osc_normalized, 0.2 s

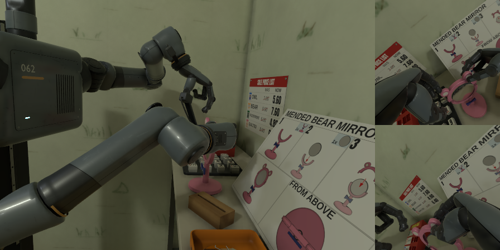R 551 108 199, -28 95 -13, 96 29 1, 4, tips 17 37 123, 24 57 125, 6 58 124, -14 43 56. L 489 190 247, 0 -1 -100, -95 -31 1, 32, tips 16 -23 123, 26 -71 125, 6 -71 125, -13 -40 67. Base. Camera 577 -504 309, -16 97 -17, 98 18 7

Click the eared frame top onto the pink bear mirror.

[-0.002, 0.002, -0.016, 0.010, -0.005, 0.012, 1.00, 0.000, 0.000, 0.000, 0.000, 0.000, 0.000, 0.000, 0.000, 0.000, 0.000, 0.000, 0.000, 0.000, 0.000, 0.000, 0.000, 0.000, 0.000, 0.34, 0.000, 0.000, 0.000, 0.000, 0.000, 0.000, 0.000, 0.000, 0.000, 0.000, 0.000, 0.000, 0.000, 0.000, 0.000]
